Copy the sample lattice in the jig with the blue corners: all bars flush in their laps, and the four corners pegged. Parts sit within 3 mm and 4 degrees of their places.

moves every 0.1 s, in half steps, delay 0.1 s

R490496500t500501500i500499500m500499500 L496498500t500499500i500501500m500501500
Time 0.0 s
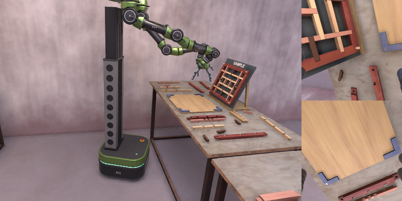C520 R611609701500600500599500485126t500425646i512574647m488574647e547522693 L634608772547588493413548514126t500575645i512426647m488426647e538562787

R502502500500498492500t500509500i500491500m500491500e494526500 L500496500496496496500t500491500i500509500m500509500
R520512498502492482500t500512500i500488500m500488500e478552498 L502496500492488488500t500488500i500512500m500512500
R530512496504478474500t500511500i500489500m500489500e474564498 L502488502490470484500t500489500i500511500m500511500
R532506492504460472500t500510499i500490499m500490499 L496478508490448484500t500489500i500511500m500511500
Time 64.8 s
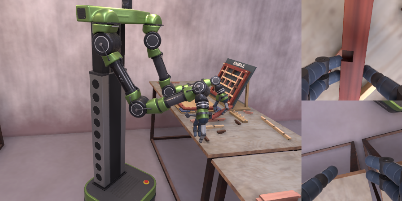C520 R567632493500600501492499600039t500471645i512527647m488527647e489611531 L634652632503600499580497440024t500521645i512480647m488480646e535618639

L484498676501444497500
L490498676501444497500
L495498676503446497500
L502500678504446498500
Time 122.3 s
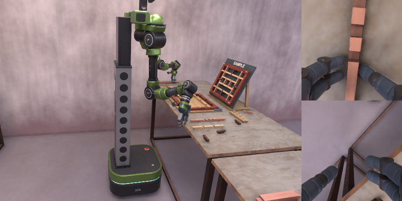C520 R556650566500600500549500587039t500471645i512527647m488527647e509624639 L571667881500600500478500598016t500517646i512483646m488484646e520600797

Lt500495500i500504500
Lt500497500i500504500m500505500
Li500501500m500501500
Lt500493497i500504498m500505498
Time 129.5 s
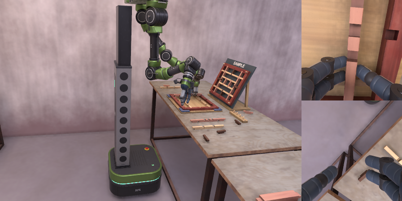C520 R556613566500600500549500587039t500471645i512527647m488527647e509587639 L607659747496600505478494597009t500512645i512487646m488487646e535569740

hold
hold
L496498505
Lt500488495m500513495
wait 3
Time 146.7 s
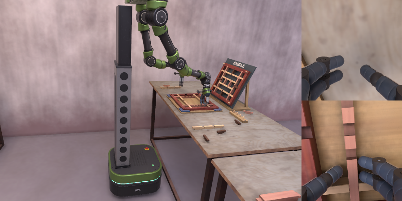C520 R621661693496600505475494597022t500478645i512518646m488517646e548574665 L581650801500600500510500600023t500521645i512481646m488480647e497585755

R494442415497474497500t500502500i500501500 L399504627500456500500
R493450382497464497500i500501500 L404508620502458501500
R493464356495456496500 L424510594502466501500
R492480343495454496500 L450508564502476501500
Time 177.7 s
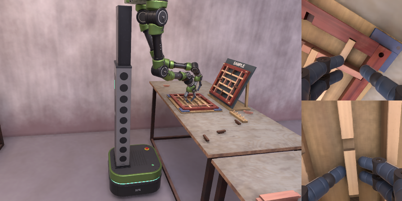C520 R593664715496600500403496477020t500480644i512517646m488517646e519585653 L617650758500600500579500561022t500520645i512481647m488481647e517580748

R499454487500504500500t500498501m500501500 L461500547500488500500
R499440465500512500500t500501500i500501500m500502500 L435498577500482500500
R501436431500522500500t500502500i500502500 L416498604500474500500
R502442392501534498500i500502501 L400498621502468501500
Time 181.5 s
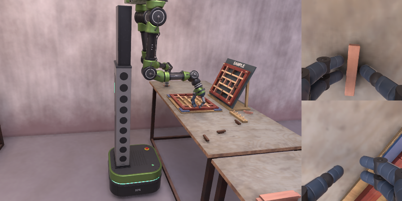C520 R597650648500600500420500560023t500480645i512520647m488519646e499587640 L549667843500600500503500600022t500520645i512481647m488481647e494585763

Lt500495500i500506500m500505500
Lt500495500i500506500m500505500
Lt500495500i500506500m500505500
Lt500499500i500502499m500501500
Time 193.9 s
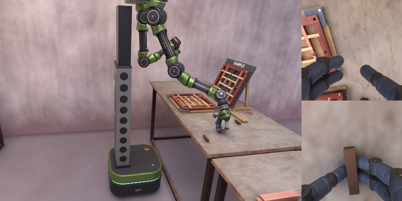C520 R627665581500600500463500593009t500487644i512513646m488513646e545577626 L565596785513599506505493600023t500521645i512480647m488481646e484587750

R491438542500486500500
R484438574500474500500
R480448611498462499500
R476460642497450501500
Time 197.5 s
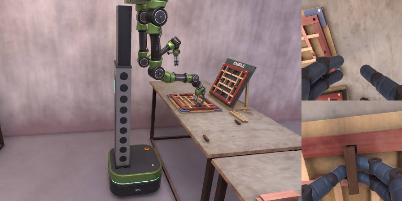C520 R609660683507600498403506478009t500486644i512512646m488513646e512587644 L565596785513599506505493600023t500521645i512480647m488481646e484587750

R497508503504500502500
R498512499508500501500
R498514495
R496508494504500502500
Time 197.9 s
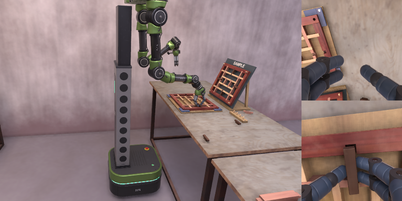C520 R609662684506600500403506478009t500486644i512512646m488513646e512587644 L565596785513599506505493600023t500521645i512480647m488481646e484587750

R493504497500500504500
R494502498499500508500
R498506499498500514500
R502508501497500518500
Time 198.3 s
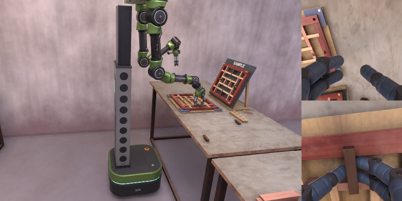C520 R609662683503600501402503478009t500486644i512512646m488512646e514586645 L565596785513599506505493600023t500521645i512480647m488481646e484587750

R503510499496500516500
R503508499
R503506499
R498506499
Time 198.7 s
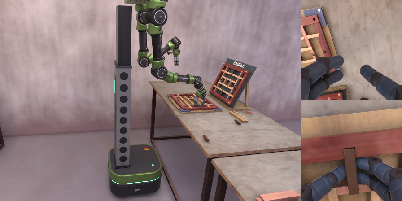C520 R609664683495600499403495478009t500486644i512512646m488512646e518586647 L565596785513599506505493600023t500521645i512480647m488481646e484587749

hold
hold
hold
Rt500506498i500495498m500494498
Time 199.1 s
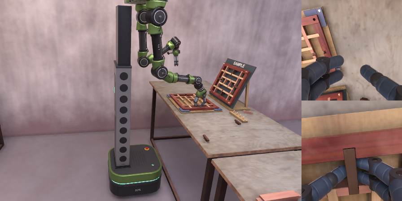C520 R609665684495600499403495478009t500487644i512512646m488512646e518586647 L565596785513599506505493600023t500521645i512480647m488481646e484587749

Rt500499500i500499500m500499500
Rt500498500i500501500m500501500
Rt500497500i500502500m500502500
Rt500496500i500503499m500503499
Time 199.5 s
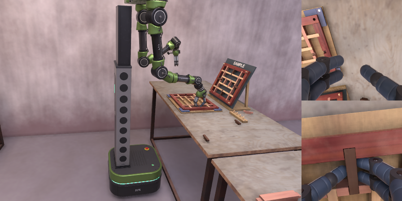C520 R609665683495600499403495478011t500486644i512514646m488514646e518586647 L565596785513599506505493600023t500521645i512480647m488481646e484587750

Ri500503500
Rt500496501i500502500m500502500
Rt500495501
R498496499t500495502
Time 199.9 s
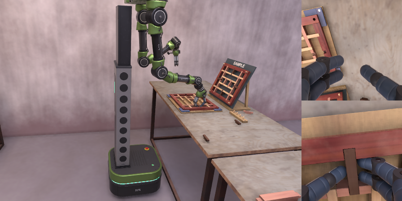C520 R609665683495600498403495478015t500484643i512517646m488517646e518586647 L565596785513599506505493600023t500521645i512480647m488481646e484587750

R498486499t500495502
R499472497502502501500
R500456494501506503500t500499500i500502500m500501500
R499446482500520504500m500502500
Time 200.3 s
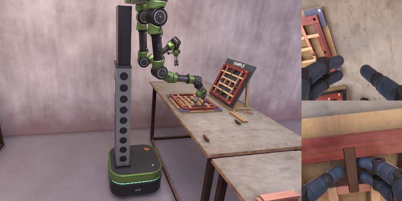C520 R609662683495600499402495479020t500479645i512517646m488517646e517586646 L565596785513599506505493600023t500521645i512480647m488481646e484587750

R497442466501538507500
R496452448502562510500
R496466431505582513500t500500501i500501501
R494480420506598516500
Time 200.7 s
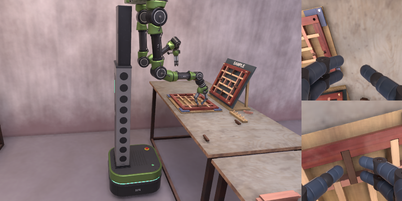C520 R609654677491600502400491503022t500480645i512519646m488519646e516586645 L565596785513599506505493600023t500521645i512480647m488481646e484587749

R495488413508606518500
R493494413512608518500
R494496411514610519500
R492496410516610518500
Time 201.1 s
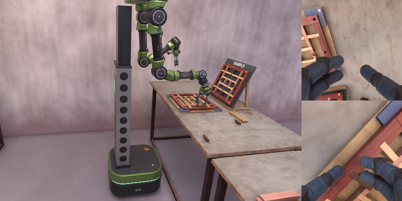C520 R608652664486598516421479558023t500480646i512519647m488519646e518586644 L565596785513599506505493600023t500521645i512480647m488481646e484587750

R491496412517612516500
R490498414521612513500
R490500414522612509500
R488500415523612507500
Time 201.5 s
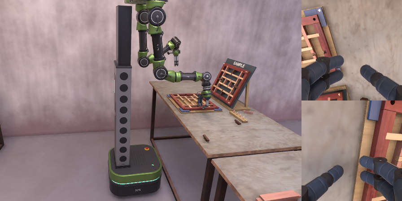C520 R607651649494594535474465590022t500480646i512519647m488519646e519586642 L565596785513599506505493600023t500521645i512480647m488481646e484587750

R487502417522612505500
R486502418519614501500
R487502421516614498500
R486502425513614495500
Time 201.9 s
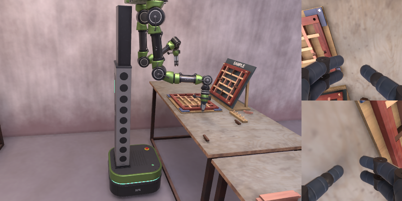C520 R606652635519588543534453582022t500480646i512519647m488519646e516586640 L565596785513599506505493600023t500521645i512480647m488481646e484587749

R485504427509612495500
R484502428506612496500
R484502430503612497500
R485500431501612498500
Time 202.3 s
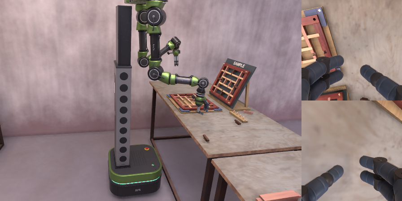C520 R604652623545585526575448541022t500480646i512519647m488519646e510587640 L565596785513599506505493600023t500521645i512480647m488481646e484587750

R485500433500612500500
R486500434500612504500
R486498434501612507500
R487498432502612510500
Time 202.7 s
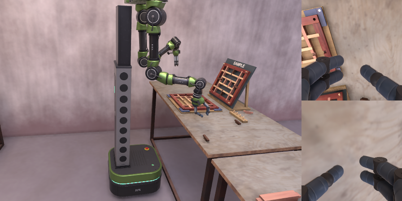C520 R603652611551586494585449487022t500480646i512519647m488519646e509587641 L565596785513599506505493600023t500521645i512480647m488481646e484587750

R487498432506612511500
R487498432510612513500
R488496430514612512500
R487496427519610512500
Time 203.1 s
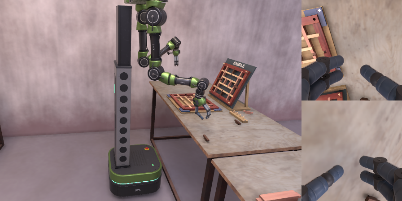C520 R601652599532589469562455435022t500480646i512519647m488519646e516586637 L565596785513599506505493600023t500521645i512480647m488481646e484587750

R488496426522610509500
R488498426526610506500
R490498426527610503500
R490498424527610498500
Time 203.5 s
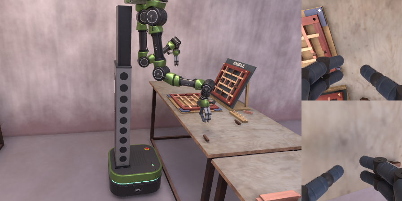C520 R598652586506595469511468406022t500480646i512519647m488519646e524584630 L565596785513599506505493600023t500521645i512480647m488481646e484587750

R488498424526610494500
R487498421524608490500
R487498423522608488500
R488498424519608486500
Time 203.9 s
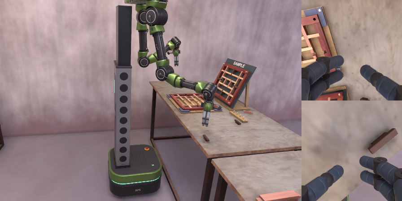C520 R597652573493599484450483415022t500480646i512519647m488519646e527583622 L565596785513599506505493600023t500521645i512480647m488481646e484587749

R488498424515606485500
R489498428511598485500
R489498437508586486500
R491500453505566489500
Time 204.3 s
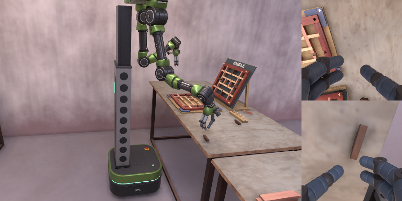C520 R595652561496600497410495457022t500480646i512519647m488519646e525582619 L565596785513599506505493600023t500521645i512480647m488481646e484587750

R493500469503544493500
hold
R496498494499510497500
hold
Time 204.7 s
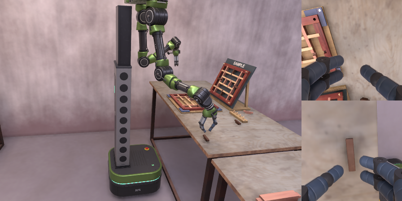C520 R595653555500600501402500481022t500480646i512519647m488519646e524582619 L565596785513599506505493600023t500521645i512480647m488481646e484587750

hold
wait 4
R498496504
hold
hold
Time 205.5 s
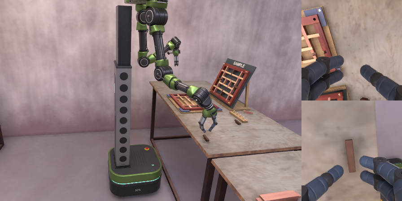C520 R595652555500600500402500482022t500480646i512519647m488519646e524582619 L565596785513599506505493600023t500521645i512480647m488481646e484587750

R497498501
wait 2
R497508501
R499518502
R499532502500498500500
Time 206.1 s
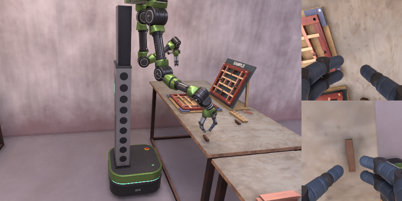C520 R595653555500600500402500482022t500480646i512519647m488519646e524582619 L565596785513599506505493600023t500521645i512480647m488481646e484587750

R502540501
R500546500
R499546502
R497544501
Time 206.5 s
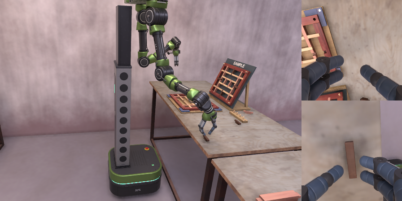C520 R595660555500600500402500482022t500480646i512519647m488519646e526582617 L565596785513599506505493600023t500521645i512480647m488481646e484587750

R497538501500500500500
R497528501
R497520501
hold
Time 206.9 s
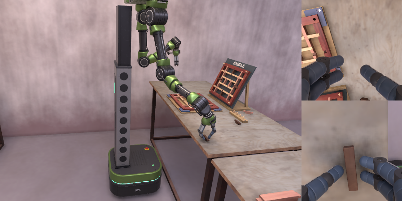C520 R595667555500600500402500481022t500480646i512519647m488519646e527581615 L565596785513599506505493600023t500521645i512480647m488481646e484587750

hold
hold
hold
Rt500505500i500495500m500497501
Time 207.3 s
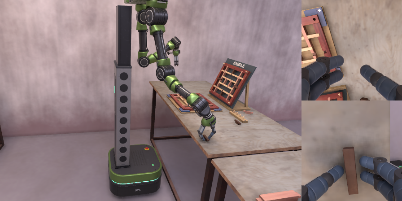C520 R595667555500600500402500481022t500480646i512519647m488519646e527581615 L565596785513599506505493600023t500521645i512480647m488481646e484587750

Ri500494500m500496501
Rt500506500m500496500
Rt500506500i500494500m500494500
Rt500506500i500494500m500494500
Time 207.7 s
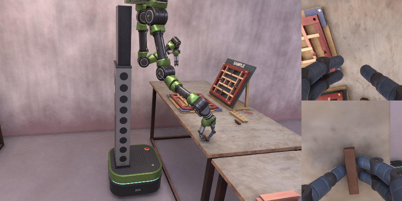C520 R595667555500600500402500481012t500485646i512514647m488515647e527581615 L565596785513599506505493600023t500521645i512480647m488481646e484587750

Rt500501500i500499500m500497500
R497502503t500506497i500495498m500496498
Rt500512494i500491496m500492496
Rt500516492i500488494m500489494
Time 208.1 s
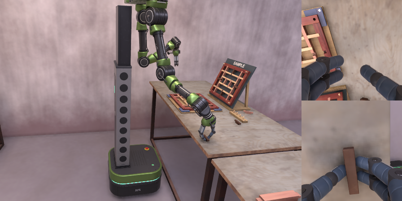C520 R595667555500600500402500481010t500486645i512513647m488513647e527581615 L565596785513599506505493600023t500521645i512480647m488481646e484587750

R497492501t500515493i500488495m500489495
R498480504i500487495m500488495
R498460506t500514494
R496446516500498500500
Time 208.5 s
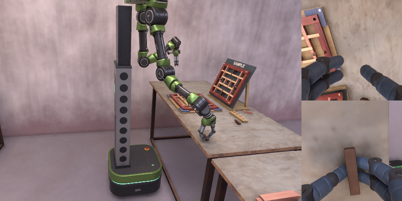C520 R595665556500600500402500481009t500488645i512513647m488514646e526581616 L565596785513599506505493600023t500521645i512480647m488481646e484587750

R493438543500492500500
R489438573501488498500
R482448610501482498500
R479460639501476498500
